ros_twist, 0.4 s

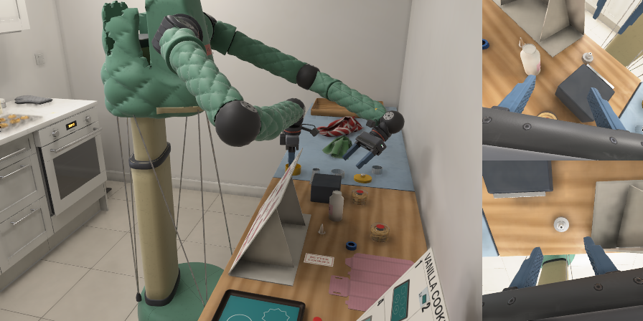R 494 -229 167, -1 0 -100, 0 -100 0, 64. L 725 -224 179, -70 -32 -64, -42 91 1, 80. Base. Camera 440 -1715 774, -9 92 -37, 100 9 -2

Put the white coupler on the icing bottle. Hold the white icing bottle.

right_twist: {linear: {x: -0.007, y: 0.006, z: -0.188}, angular: {x: 0.00, y: 0.00, z: 0.00}}
right_gripper: {position: 0.064}
left_twist: {linear: {x: 0.000, y: -0.159, z: -0.161}, angular: {x: -0.15, y: 0.29, z: 0.16}}
left_gripper: {position: 0.080}
cmd_vel: {linear: {x: 0.000, y: 0.000}, angular: {z: 0.000}}
